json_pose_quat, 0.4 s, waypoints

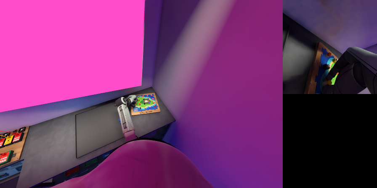R 652 164 41, 6 -35 -93, 100 -4 8, 4, tips 20 39 149, 21 72 151, 8 54 76, -13 51 67. Base. Head 9 50. Camera 106 12 868, 64 10 -76, 15 -99 0
{"arm": {"position": [0.652, 0.164, 0.041], "rotation": [0.153, 0.713, 0.677, -0.101], "gripper": 0.004, "thumb": [0.020, 0.039, 0.149], "index": [0.021, 0.072, 0.151], "middle": [0.008, 0.054, 0.076], "ring": [-0.013, 0.051, 0.067]}, "base": [0.000, 0.000, 0.000], "head": [0.150, 0.868]}

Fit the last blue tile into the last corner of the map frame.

{"arm": {"position": [0.648, 0.166, 0.069], "rotation": [0.146, 0.721, 0.670, -0.098], "gripper": 0.015, "thumb": [0.020, 0.032, 0.149], "index": [0.020, 0.080, 0.150], "middle": [0.008, 0.053, 0.086], "ring": [-0.013, 0.049, 0.078]}, "base": [0.000, 0.000, -0.001]}
